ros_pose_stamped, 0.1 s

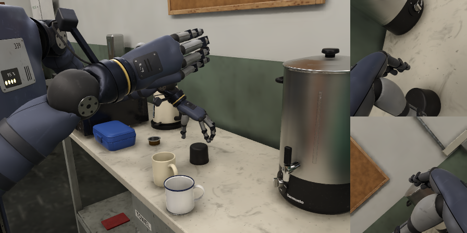R 513 -69 482, 2 100 1, 96 -2 29, 96, tips 15 -12 123, 21 106 124, 4 106 125, -13 107 122, -28 104 102. L 494 397 116, 6 12 -99, -96 29 -2, 88, tips 15 5 125, 21 -95 127, 4 -99 125, -12 -100 122, -28 -99 105. Camera 633 -652 531, -19 93 -30, 98 18 -6
right_pose: {position: {x: 0.5128, y: -0.0691, z: 0.4819}, orientation: {x: -0.427, y: -0.561, z: -0.574, w: 0.417}}
right_gripper: {position: 0.0960}
right_thumb: {thumb_x: 0.0149, thumb_y: -0.0120, thumb_z: 0.1231}
right_index: {index_x: 0.0211, index_y: 0.1056, index_z: 0.1242}
right_middle: {middle_x: 0.0039, middle_y: 0.1063, middle_z: 0.1253}
right_ring: {ring_x: -0.0125, ring_y: 0.1067, ring_z: 0.1216}
right_little: {little_x: -0.0281, little_y: 0.1043, little_z: 0.1022}
left_pose: {position: {x: 0.4936, y: 0.3970, z: 0.1159}, orientation: {x: -0.595, y: 0.801, z: 0.029, w: 0.060}}
left_gripper: {position: 0.0876}
left_thumb: {thumb_x: 0.0149, thumb_y: 0.0053, thumb_z: 0.1246}
left_index: {index_x: 0.0206, index_y: -0.0953, index_z: 0.1272}
left_middle: {middle_x: 0.0040, middle_y: -0.0991, middle_z: 0.1249}
left_ring: {ring_x: -0.0122, ring_y: -0.0996, ring_z: 0.1216}
left_little: {little_x: -0.0278, little_y: -0.0994, little_z: 0.1050}

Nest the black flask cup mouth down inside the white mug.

right_pose: {position: {x: 0.5129, y: -0.0692, z: 0.4819}, orientation: {x: -0.427, y: -0.561, z: -0.574, w: 0.417}}
left_pose: {position: {x: 0.4959, y: 0.4283, z: 0.1051}, orientation: {x: -0.614, y: 0.789, z: 0.006, w: 0.010}}
left_gripper: {position: 0.0782}
left_thumb: {thumb_x: 0.0150, thumb_y: -0.0069, thumb_z: 0.1262}
left_index: {index_x: 0.0206, index_y: -0.0981, index_z: 0.1266}
left_middle: {middle_x: 0.0040, middle_y: -0.0956, middle_z: 0.1254}
left_ring: {ring_x: -0.0122, ring_y: -0.1002, ring_z: 0.1216}
left_little: {little_x: -0.0274, little_y: -0.0992, little_z: 0.1048}
